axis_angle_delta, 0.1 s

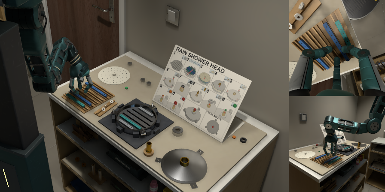R 417 35 78, 0 0 -100, -14 99 0, 29, tips 0 -23 152, 20 11 153, -20 11 152. Base. Camera -820 -784 1171, 74 29 -61, 39 -92 3

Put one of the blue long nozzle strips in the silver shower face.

position: -0.1 -0.1 -0.6; rotation: -0.18 -0.68 0.71 0.7; gripper: 2.9; thumb: 0.0 0.0 0.0; index: 0.0 0.0 0.0; middle: 0.0 0.0 0.0
base: 0.0 0.0 0.0
